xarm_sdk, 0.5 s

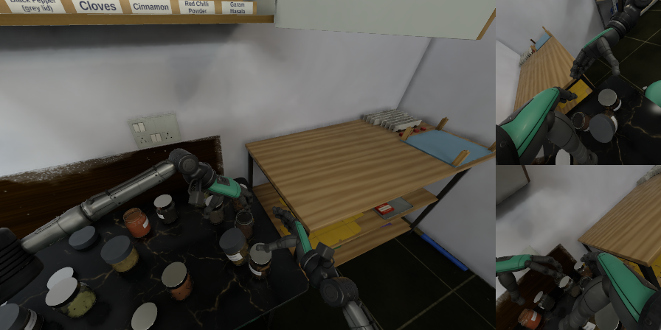R 429 -58 924, 41 87 -27, 91 -42 1, 96, tips 15 -20 119, 21 114 120, 4 114 121, -13 115 117, -28 111 98. L 471 57 939, -3 6 -100, -29 95 6, 96, tips 15 19 119, 21 -109 123, 4 -113 122, -13 -114 117, -28 -109 99. Base. Head 0 36. Camera 107 0 1405, 79 0 -62, 0 -100 0
right.set_servo_cartesian([428.8, -57.9, 923.7, 178.0, -74.5, 67.1])
right.set_gripper_position(850)
right.move_thumb(14.9, -20.2, 118.7)
right.move_index(21.2, 113.6, 119.8)
right.move_middle(4.2, 114.5, 121.1)
right.move_ring(-12.8, 114.7, 117.2)
right.move_little(-27.5, 110.8, 97.7)
left.set_servo_cartesian([471.5, 57.1, 938.6, 176.4, -0.5, -163.1])
left.set_gripper_position(850)
left.move_thumb(15.0, 18.9, 118.9)
left.move_index(20.5, -108.8, 122.9)
left.move_middle(3.8, -113.4, 121.5)
left.move_ring(-12.6, -114.0, 117.4)
left.move_little(-27.9, -109.3, 98.8)
base.move(0.0, 0.0, 0.0)
head.move(-0.1, 35.5)

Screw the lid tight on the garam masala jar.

right.set_servo_cartesian([429.1, -57.7, 923.4, 177.9, -74.5, 67.3])
right.move_middle(4.2, 114.0, 121.3)
right.move_ring(-12.7, 114.9, 117.2)
right.move_little(-27.8, 112.0, 96.7)
left.set_servo_cartesian([481.6, 58.7, 890.2, 176.1, -5.9, -125.8])
left.move_thumb(14.9, 18.9, 118.9)
left.move_index(21.0, -112.3, 119.9)
left.move_middle(3.9, -113.3, 121.1)
left.move_ring(-12.6, -113.7, 117.4)
left.move_little(-28.4, -111.7, 97.0)
base.move(-0.1, 0.0, 0.0)
